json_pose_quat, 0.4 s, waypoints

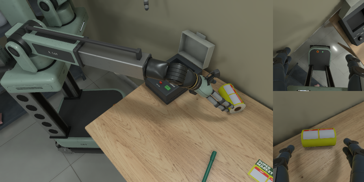R 838 -337 83, 67 20 -72, 28 -96 -1, 119, tips 0 -68 147, 12 68 148, -12 68 148. L 556 53 296, 1 0 -100, 0 -100 0, 126, tips 0 75 145, 12 -74 147, -12 -74 147. Camera 677 -891 801, -18 62 -76, 98 9 -16
{"right": {"position": [0.838, -0.337, 0.083], "rotation": [0.055, -0.917, -0.128, -0.373], "gripper": 0.119, "thumb": [0.000, -0.068, 0.147], "index": [0.012, 0.068, 0.148], "middle": [-0.012, 0.068, 0.148]}, "left": {"position": [0.556, 0.053, 0.296], "rotation": [0.000, 1.000, 0.000, 0.003], "gripper": 0.126, "thumb": [0.000, 0.075, 0.145], "index": [0.012, -0.074, 0.147], "middle": [-0.012, -0.074, 0.147]}}

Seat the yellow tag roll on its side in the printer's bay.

{"right": {"position": [0.868, -0.329, 0.053], "rotation": [0.054, -0.917, -0.127, -0.374], "gripper": 0.124, "thumb": [0.000, -0.071, 0.146], "index": [0.012, 0.070, 0.147], "middle": [-0.012, 0.070, 0.147]}, "left": {"position": [0.556, 0.052, 0.297]}}
